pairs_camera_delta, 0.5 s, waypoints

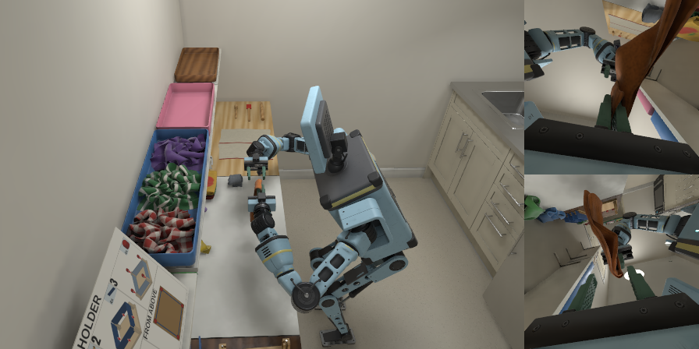R -25 10 1717, 4 62 -78, 100 -2 3, 55. L -6 56 1623, -4 -64 76, -100 2 -3, 5. Base. Camera 1348, 2 -78 -62

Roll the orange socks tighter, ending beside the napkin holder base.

R: position x=+7 y=-18 z=-32 rotation rx=-0.1 ry=-0.1 rz=-0.1 | L: position x=+0 y=+0 z=+0 grip=+1 | base forward=+0 left=+0 turn_left=+0.0
